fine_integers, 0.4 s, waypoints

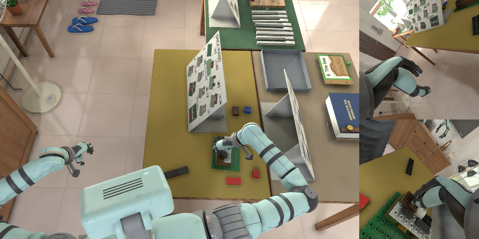R 394 -349 871, 0 0 -100, 31 95 0, 0, tips 13 33 105, 17 46 106, 4 43 106. L 447 201 959, 0 0 -100, -82 57 0, 39, tips 12 -13 104, 18 -65 105, 3 -65 105. Base. Camera -76 -69 2014, 50 -10 -86, -20 -98 0
39423,-34934,87081,-4958,-30987,31,0,1275,3251,10491,1744,4561,10561,372,4333,10577,44725,20099,95890,14486,-27859,34,3870,1241,-1346,10409,1777,-6460,10496,323,-6492,10513,0,0,0

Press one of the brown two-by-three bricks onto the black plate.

39354,-34908,85867,-4962,-30982,31,0,1638,6383,8917,1587,2390,9558,420,3204,9952,44672,20128,95903,14487,-27861,44,3917,1257,-1316,10409,1777,-6514,10495,319,-6565,10544,-1,-8,0
